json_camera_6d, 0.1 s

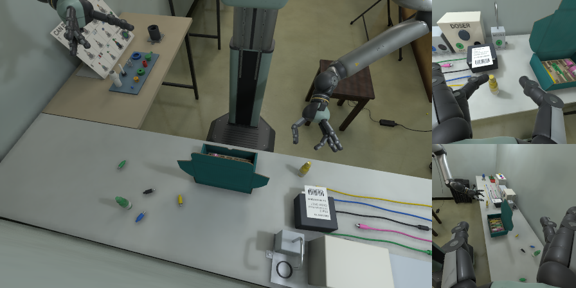R -294 -298 583, 81 59 -4, -48 62 -61, 126, tips 0 -76 145, 23 103 129, 0 74 147, -23 103 129. L 328 -4 775, -31 95 -4, -91 -29 29, 54, tips 0 37 145, 23 -102 129, 0 -35 146, -23 -99 132. Base. Camera 837, -4 -52 -86
{"right": {"position": [-0.294, -0.298, 0.583], "rotation": [0.336, -0.516, -0.788, -0.484, 0.623, -0.614], "gripper": 0.126, "thumb": [0.000, -0.076, 0.145], "index": [0.023, 0.103, 0.129], "middle": [0.000, 0.074, 0.147], "ring": [-0.023, 0.103, 0.129]}, "left": {"position": [0.328, -0.004, 0.775], "rotation": [-0.265, -0.129, -0.956, -0.911, -0.290, 0.292], "gripper": 0.054, "thumb": [0.000, 0.037, 0.145], "index": [0.023, -0.102, 0.129], "middle": [0.000, -0.035, 0.146], "ring": [-0.023, -0.099, 0.132]}, "base": [0.000, 0.000, 0.000]}

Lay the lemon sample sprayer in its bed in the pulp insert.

{"right": {"position": [-0.294, -0.298, 0.584], "rotation": [0.337, -0.516, -0.787, -0.484, 0.623, -0.615], "gripper": 0.126, "thumb": [0.000, -0.075, 0.145], "index": [0.023, 0.103, 0.129], "middle": [0.000, 0.074, 0.147], "ring": [-0.023, 0.103, 0.129]}, "left": {"position": [0.341, 0.013, 0.816], "rotation": [-0.181, -0.106, -0.978, -0.965, -0.174, 0.198], "gripper": 0.055, "thumb": [0.000, 0.038, 0.145], "index": [0.023, -0.102, 0.129], "middle": [0.000, -0.035, 0.146], "ring": [-0.023, -0.104, 0.128]}, "base": [0.000, 0.000, 0.000]}
